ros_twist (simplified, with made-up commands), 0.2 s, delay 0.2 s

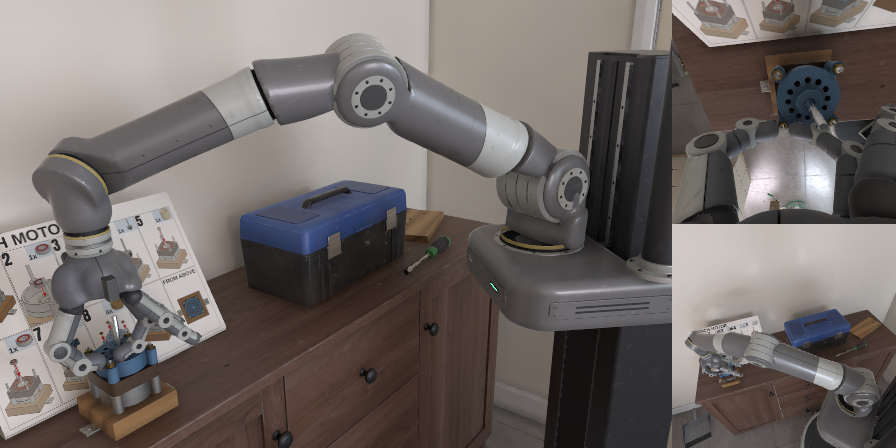R 757 154 113, 0 0 -100, -80 -60 0, 11, tips 0 -19 158, 30 122 160, 0 16 160, -30 118 163. Base. Camera 473 915 555, -7 -95 -31, -100 8 -3

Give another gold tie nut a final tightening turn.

twist: {linear: {x: -0.008, y: -0.007, z: 0.067}, angular: {x: 0.00, y: 0.00, z: 0.11}}
gripper: {position: 0.012}
thumb: {thumb_x: 0.000, thumb_y: 0.000, thumb_z: 0.000}
index: {index_x: 0.000, index_y: 0.007, index_z: -0.007}
middle: {middle_x: 0.000, middle_y: 0.005, middle_z: 0.001}
ring: {ring_x: 0.000, ring_y: 0.002, ring_z: -0.005}
cmd_vel: {linear: {x: 0.000, y: 0.000}, angular: {z: 0.00}}
